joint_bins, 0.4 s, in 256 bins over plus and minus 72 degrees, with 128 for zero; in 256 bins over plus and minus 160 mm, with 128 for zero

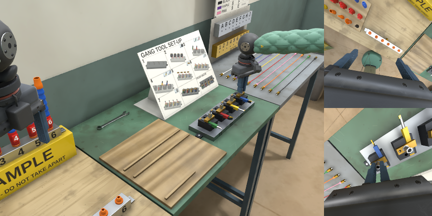R joints 50 105 -64 92 -81 76 -157, 472 -914 947, 0 0 -100, 58 82 0, 12. L joints 107 28 -88 98 -74 98 -109, 744 6 1207, 0 0 -100, 0 -100 0, 110. Torso joints 642. Camera 350 268 1559, 33 -78 -53, -92 -40 0

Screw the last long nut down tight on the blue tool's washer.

125 128 130 128 130 127 179 0 128 128 128 128 128 128 128 255 128
